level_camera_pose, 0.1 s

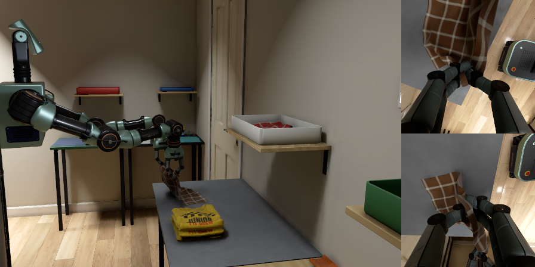R -121 501 1639, 0 99 14, -97 4 -25, 0, tips 0 -2 145, 12 4 146, -12 3 147. L -190 502 1802, 13 97 -21, -84 0 -54, 0, tips 0 0 143, 12 -4 147, -12 -4 147. Base. Camera 1413, 0 18 98, 100 -1 0
R470625660500599514403504475000t500500500i500500500m500500500 L453625701513597479416500446000t500500500i500500500m500500500 B500500500

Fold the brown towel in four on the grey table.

R466629658500599514403503475000t500525483i500481490m500478488 L449629699513597479416499446000t500479486i500520489m500521488
